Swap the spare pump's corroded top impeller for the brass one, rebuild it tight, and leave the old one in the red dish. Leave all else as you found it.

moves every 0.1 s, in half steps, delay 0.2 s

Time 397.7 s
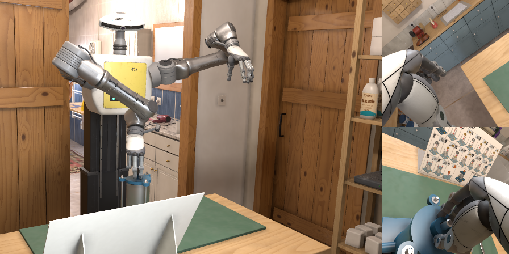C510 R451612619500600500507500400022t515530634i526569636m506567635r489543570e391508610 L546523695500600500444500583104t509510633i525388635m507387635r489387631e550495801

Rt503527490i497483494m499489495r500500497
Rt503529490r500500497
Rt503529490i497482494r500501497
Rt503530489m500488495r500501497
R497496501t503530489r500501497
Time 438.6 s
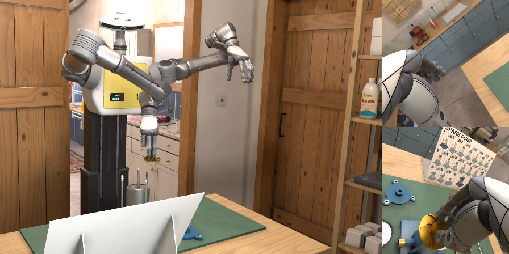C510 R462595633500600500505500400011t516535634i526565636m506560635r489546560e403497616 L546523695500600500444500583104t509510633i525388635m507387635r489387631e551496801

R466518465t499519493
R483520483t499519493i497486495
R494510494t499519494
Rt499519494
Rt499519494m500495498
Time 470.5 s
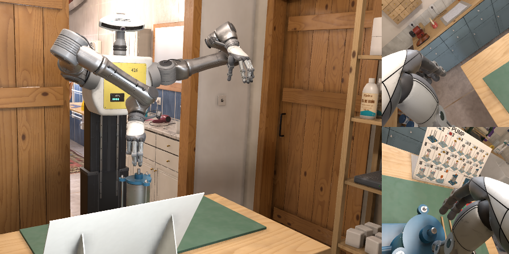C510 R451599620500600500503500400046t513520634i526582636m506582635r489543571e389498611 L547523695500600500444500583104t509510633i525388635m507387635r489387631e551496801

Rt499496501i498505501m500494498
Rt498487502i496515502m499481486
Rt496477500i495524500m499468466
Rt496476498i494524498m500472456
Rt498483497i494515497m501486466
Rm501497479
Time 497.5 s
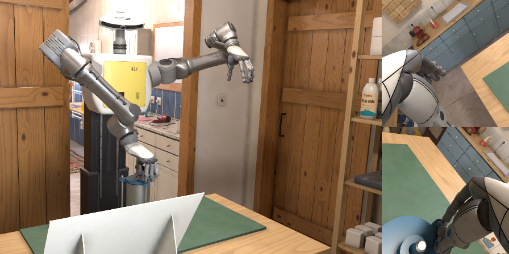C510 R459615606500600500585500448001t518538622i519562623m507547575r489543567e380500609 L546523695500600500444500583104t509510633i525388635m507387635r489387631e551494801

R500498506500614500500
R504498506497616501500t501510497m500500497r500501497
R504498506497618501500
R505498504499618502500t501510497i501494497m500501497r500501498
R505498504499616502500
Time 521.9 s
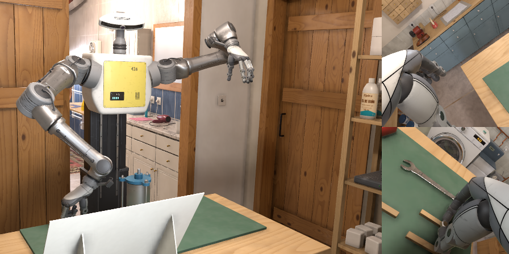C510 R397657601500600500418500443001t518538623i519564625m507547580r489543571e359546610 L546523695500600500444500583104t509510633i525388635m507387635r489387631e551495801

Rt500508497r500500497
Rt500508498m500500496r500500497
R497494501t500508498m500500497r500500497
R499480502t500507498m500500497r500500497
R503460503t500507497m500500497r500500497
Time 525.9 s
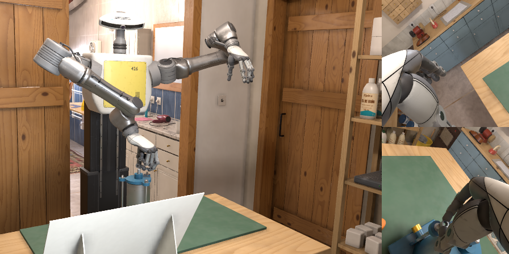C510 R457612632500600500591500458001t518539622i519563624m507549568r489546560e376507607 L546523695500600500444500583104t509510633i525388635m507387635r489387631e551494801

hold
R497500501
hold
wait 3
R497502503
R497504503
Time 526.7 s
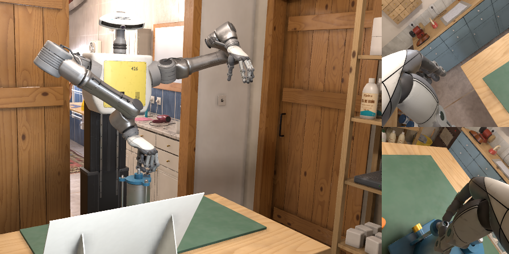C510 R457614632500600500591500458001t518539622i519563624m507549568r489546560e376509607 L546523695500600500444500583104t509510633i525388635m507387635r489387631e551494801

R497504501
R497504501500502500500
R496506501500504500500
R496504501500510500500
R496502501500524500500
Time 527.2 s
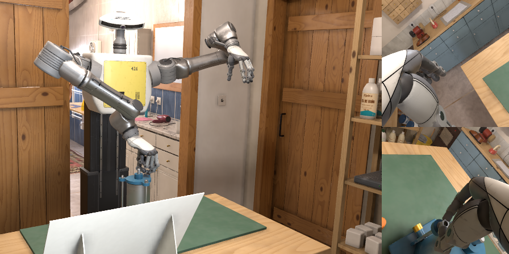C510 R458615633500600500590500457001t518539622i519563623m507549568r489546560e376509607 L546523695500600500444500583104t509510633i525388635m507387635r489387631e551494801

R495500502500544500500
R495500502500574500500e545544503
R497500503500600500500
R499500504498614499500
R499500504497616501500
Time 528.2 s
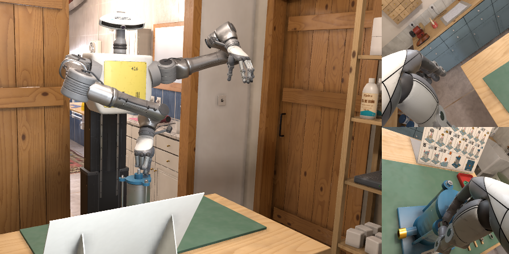C510 R457615633501600501478501403001t518538622i519563623m507549568r489546560e399530612 L546523695500600500444500583104t509510633i525388635m507387635r489387631e551494801

R500498500499616502500e545492522
R501498498500618500500
R501498498500618500500e496536501
R499498497501616498500
R499498497501616498500
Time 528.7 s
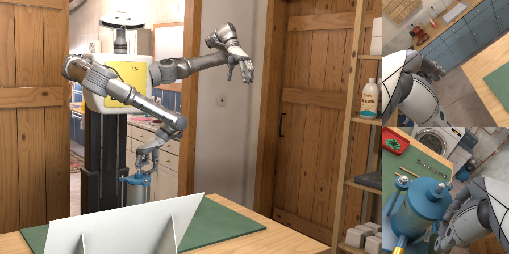C510 R458615634500600499404500471001t518539622i519563623m507549568r489546560e413527618 L547523695500600500444500583104t509510633i525388635m507387635r489387631e551495801

R499498497501616498500
R497498497503618499500
R497498497503618499500
R496498494501618498500e405540479
R495498496501616498500
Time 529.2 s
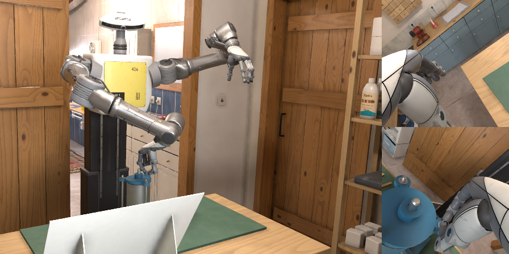C510 R459615633500600499427500568001t518539622i519563623m507549568r489546560e402537614 L547523695500600500444500583104t509510633i525388635m507387635r489387631e551495801

R495498496501618498500
R495498496501618498500
R492498497501618496500
R492498497499618496500
R492498497499610496500
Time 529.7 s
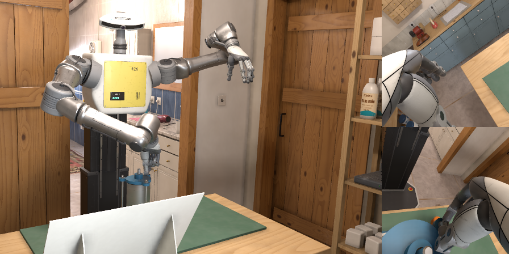C510 R459616633498600499522501597001t518539622i519564623m507549568r489546560e376543610 L546523695500600500444500583104t509510633i525388635m507387635r489387631e551494801

R494496500501570496500t500506498
R496496501501528496500t500506498
hold
Rt500506498i502491497
R496498501501500498500t500506498
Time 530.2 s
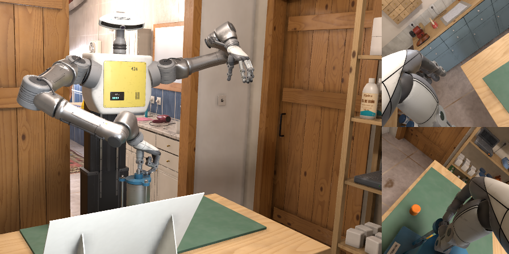C510 R458615632499600500582501557001t518540622i519564623m507549568r489546560e359538608 L546523695500600500444500583104t509510633i525388635m507387635r489387631e551494801

R496498501501492498500t500503499i501496499
R497498501500476500500t500500499i499500500
R497498501500450500500t500499500i499501499
R499496502500420500500t500499500
R499496502500400500500t500499500i500500499
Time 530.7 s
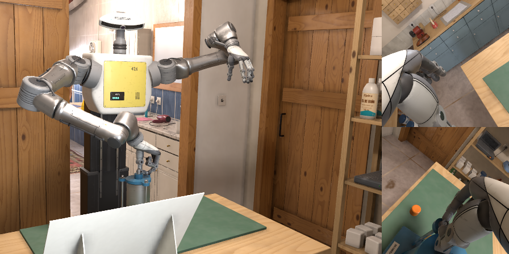C510 R458615632500600500578500563001t518539622i519565624m507549568r489546560e359540609 L546523695500600500444500583104t509510633i525388635m507387635r489387631e551494801

R502496501500392500500t500498500i500500499
R503498503499390502500t500496500i500502500
R501500503499392502500i500502500
R501498504497392501500
R498498506497390501500t500498500i500499500m500499505r500498504
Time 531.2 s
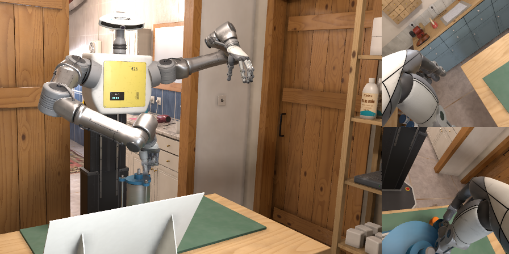C510 R458615633501600501504499600005t517537622i518567623m507549568r489546560e379543610 L546523694500600500444500583104t509510633i525388635m507387635r489387631e551495801

R497498503497390501500i500499500m500498508r500499506
R495500502497390503500m500498508r500499506
R496498501497390503500m500500506r500499506
R497498501497392501500m500500502r500499505
R496496501497392501500m500500502r500499504
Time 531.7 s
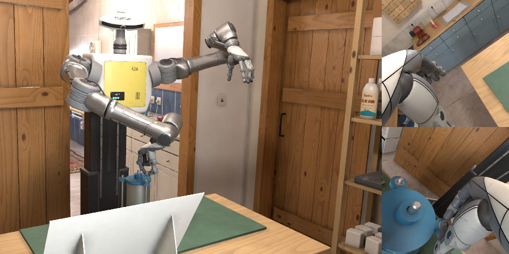C510 R458616633501600501419500559007t517534622i518567624m507547575r489545566e402538615 L547523695500600500444500583104t509510633i525388635m507387635r489387631e551494801

R496498501496390499500m500500502
R496498501498390499500
R494498500497390501500
R494498498497392501500e510444501
R496498499498392499500
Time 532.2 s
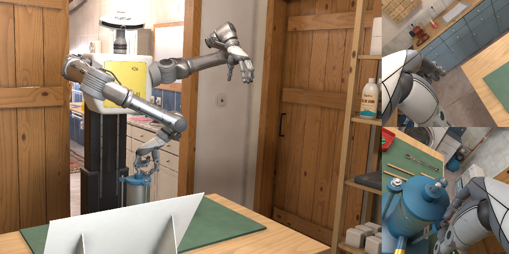C510 R458616634500600501406501466007t517534622i518568624m507547579r489543571e412527618 L547523695500600500444500583104t509510633i525388635m507387635r489387631e551494801

R496498499498392499500
R496498499500392500500
R496498499500394500500
R496498499501392498500
R496496499501392498500m500500501
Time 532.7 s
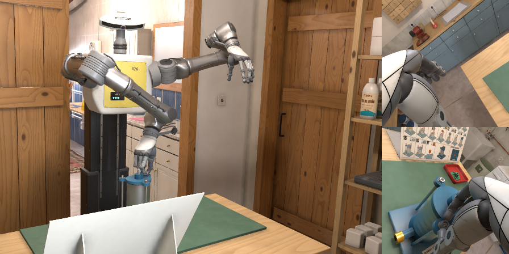C510 R458616633499600500477500403007t517534622i518568623m507547579r489543571e410513617 L547523695500600500444500583104t509510633i525388635m507387635r489387631e551495801

R496496499501392498500e443448486
R496496499501394498500
R496498499503394499500e436458488
R496498499503416499500e443480488
R496498499501456498500
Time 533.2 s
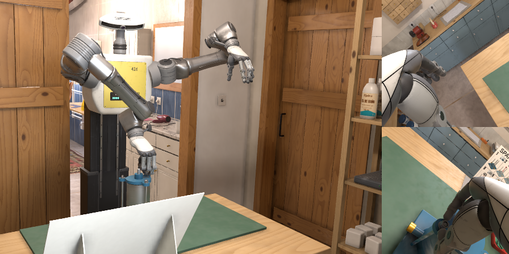C510 R458616633499600499561500420007t517534622i518568624m507547580r489543571e398500613 L546523695500600500444500583104t509510633i525388635m507387635r489387631e551495801

hold
hold
hold
hold
Rt500501501i500498500
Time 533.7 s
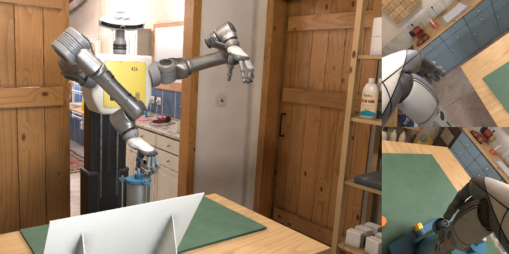C510 R457615632500600499591500458007t517534622i518568624m507547580r489543571e390497612 L546523695500600500444500583104t509510633i525388635m507387635r489387631e551495801

R498498499t501504501i501495500
Ri500499500
Rt501505500
Rt500501499i500498499
Rt501504498i501495498m500500499r500500499
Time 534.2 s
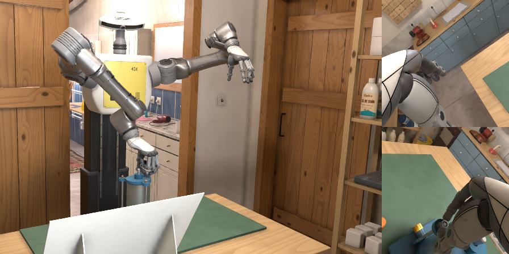C510 R458615632500600500591500458003t517538623i518567624m507547580r489543571e390497612 L546523695500600500444500583104t509510633i525388635m507387635r489387631e551495801

Rt501507497i502491497m500500497r500500497
Rt501510497i502490496m500500496
R497498501500504500500t501510497r500500497
R497498501500524500500t501510497m500500497r500500497
R497498501500548500500t501510497m500500497r500500497
R497498501500578500500t501510497m500500497r500500497
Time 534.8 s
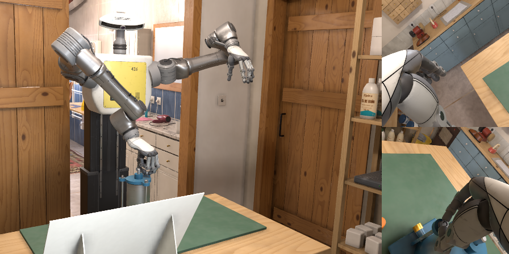C510 R458615632500600500589500455000t518539622i520563623m507547576r489543568e390497612 L546523695500600500444500583104t509510633i525388635m507387635r489387631e551495801

R497498503500602500500t501510496m500500497r500501497
R497498503500616500500t501510496m500500497r500501497e566556513
R499500504499618502500
R499498504497618501500t501510496m500500497r500501498
R499498504497616501500
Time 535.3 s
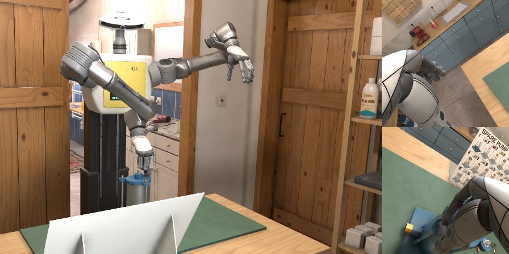C510 R457615633500600501529501404000t518539622i520563623m507547571r489544563e398508612 L546523695500600500444500583104t509510633i525388635m507387635r489387631e551495801

R499498502499616502500
R499498502499616502500t501510496m500501498r500501499
R499498502499616502500e530538517
R500498500500618500500e526526516
R500498500500618500500e516518510
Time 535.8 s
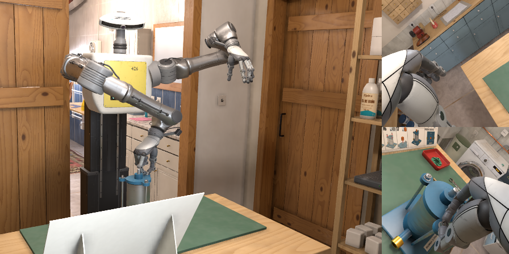C510 R458615634500600500432500427000t518539622i519563623m507547568r489546561e410523616 L546523695500600500444500583104t509510633i525388635m507387635r489387631e551494801

R500498500500618500500
R499498497500618500500
R499498497501616498500
R499498497501616498500
R497498497501616498500
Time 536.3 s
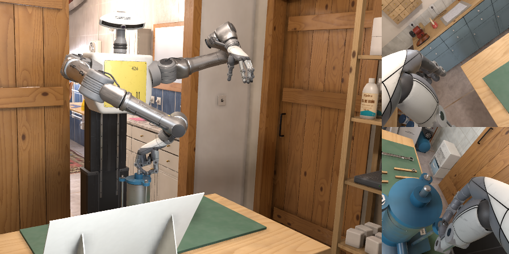C510 R458615634500600500403500523000t518539622i519563623m507548568r489546561e411531618 L547523695500600500444500583104t509510633i525388635m507387635r489387631e551494801

R497498497501618498500
R497498497501618498500
R495498496501618498500
R494496498503618499500
R494496498501618498500
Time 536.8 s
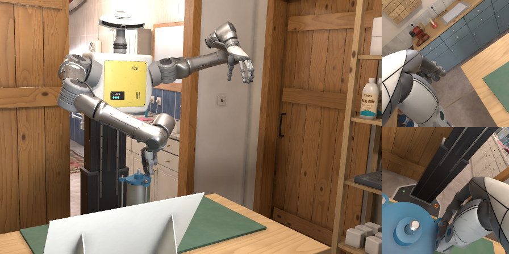C510 R459616633499600499471501596000t518539622i519564623m507548568r489546561e393540612 L547523695500600500444500583104t509510633i525388635m507387635r489387631e551494801

R494498498501618496500
R494498498501618496500
R494496500501610496500
R496496501501570496500
R497496501501528496500
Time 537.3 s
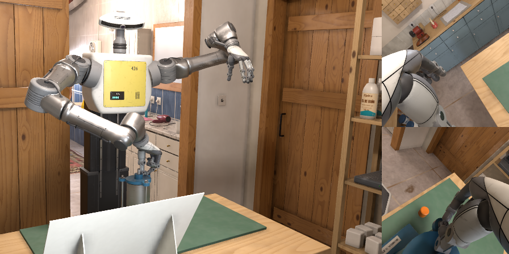C510 R458616632498600500568501573000t518539622i519564623m507548568r489546561e366540609 L546523695500600500444500583104t509510633i525388635m507387635r489387631e551494802

hold
hold
hold
hold
R497496501500484500500t501504499i501495498
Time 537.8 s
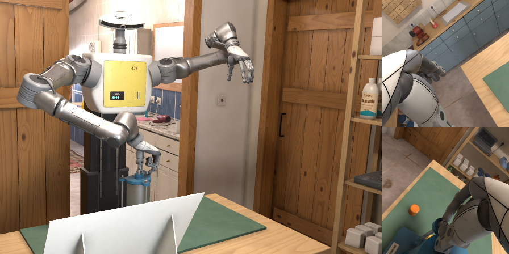C510 R458615632500600500582500557000t518539622i519564623m507548568r489546561e359537608 L546523694500600500444500583104t509510633i525388635m507387635r489387631e551494801

R497496501500464500500t500499500i500499500
R499496502500434500500i500501500
R499494502500408500500
R499496502500394500500t500499500i500501499
R499498502500392500500t500498500
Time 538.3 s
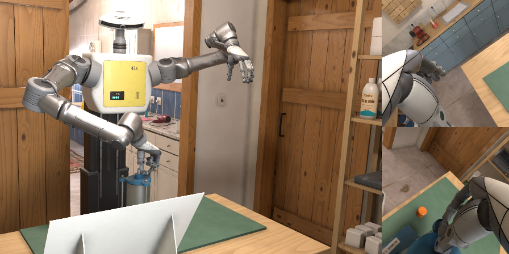C510 R458615632500600500558500581002t518538622i519565624m507548568r489546561e363540609 L546523695500600500444500583104t509510633i525388635m507387635r489387631e551494801

R499500504499392502500t500497500i500501499
R499500504497390501500t500497500
R498500506497390501500t500498500i500501500
R496500505497392503500m500499506r500498505
R497498503497392503500t500499500i499500500r500499506
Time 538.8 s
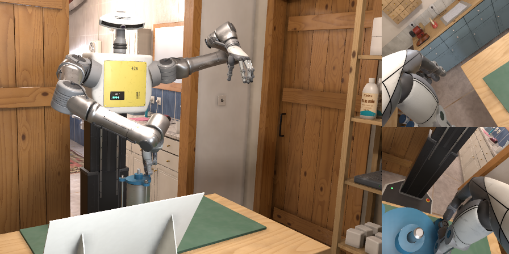C510 R459615633502600501465500594006t517535622i519567623m507548568r489546561e387541611 L547523695500600500444500583104t509510633i525388635m507387635r489387631e551494801

R496498501497390503500m500500506r500499506
R496498501497390501500m499500507r500499506
R496498501497392501500
R494498500497392501500m500500502r500499503
R494498500496390501500m500500502
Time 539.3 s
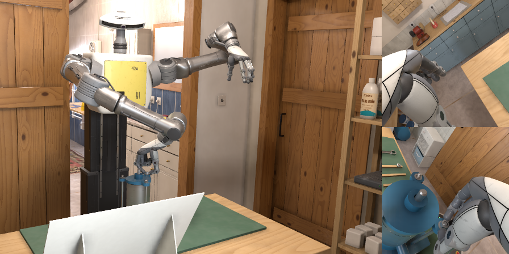C510 R458615634501600502403500523007t517534622i518568623m507547577r489544569e407534616 L547523695500600500444500583104t509510633i525388635m507387635r489387631e551494801

R494498500496390499500r500500501
R494498500498390499500
R494498498498392499500m500501501
R496498499498392499500
R496496499498392499500
